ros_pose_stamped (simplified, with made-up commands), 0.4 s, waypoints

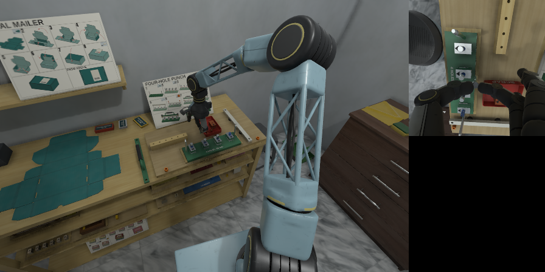R 743 17 945, -2 0 -100, 99 15 -2, 7, tips 0 -18 158, 30 95 176, 0 12 160, -30 97 176. Camera 18 183 1636, 68 -18 -71, -25 -97 0
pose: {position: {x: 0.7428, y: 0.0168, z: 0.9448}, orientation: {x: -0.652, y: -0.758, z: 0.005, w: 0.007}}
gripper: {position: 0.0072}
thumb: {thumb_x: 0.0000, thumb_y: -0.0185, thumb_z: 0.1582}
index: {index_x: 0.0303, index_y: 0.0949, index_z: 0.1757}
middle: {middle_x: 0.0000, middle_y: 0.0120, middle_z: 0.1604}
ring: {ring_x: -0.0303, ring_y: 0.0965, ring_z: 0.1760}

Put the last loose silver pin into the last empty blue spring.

pose: {position: {x: 0.7246, y: -0.1451, z: 0.9523}, orientation: {x: -0.653, y: -0.758, z: 0.009, w: 0.006}}
gripper: {position: 0.0000}
thumb: {thumb_x: 0.0000, thumb_y: -0.0127, thumb_z: 0.1558}
index: {index_x: 0.0303, index_y: 0.0950, index_z: 0.1756}
middle: {middle_x: 0.0000, middle_y: 0.0030, middle_z: 0.1559}
ring: {ring_x: -0.0303, ring_y: 0.0963, ring_z: 0.1761}
